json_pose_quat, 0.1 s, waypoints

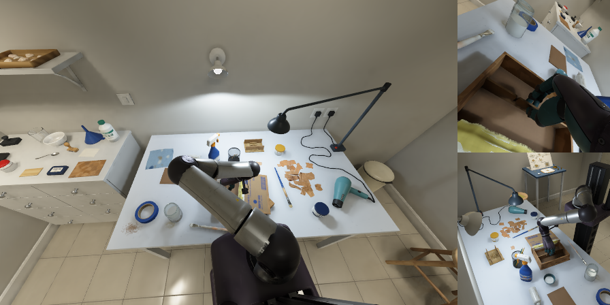R 425 63 41, 0 5 -100, 30 95 5, 2, tips 15 37 124, 24 53 125, 7 54 125, -10 42 57, -22 42 52. Base. Camera 19 139 848, 64 -14 -76, -21 -98 0
{"arm": {"position": [0.425, 0.063, 0.041], "rotation": [0.003, -0.151, -0.988, -0.027], "gripper": 0.002, "thumb": [0.015, 0.037, 0.124], "index": [0.024, 0.053, 0.125], "middle": [0.007, 0.054, 0.125], "ring": [-0.010, 0.042, 0.057], "little": [-0.022, 0.042, 0.052]}, "base": [0.000, 0.000, 0.000]}

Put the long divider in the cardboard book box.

{"arm": {"gripper": 0.010, "thumb": [0.015, 0.033, 0.124], "index": [0.024, 0.058, 0.125], "middle": [0.007, 0.059, 0.125], "ring": [-0.010, 0.043, 0.057]}, "base": [0.000, 0.000, 0.001]}
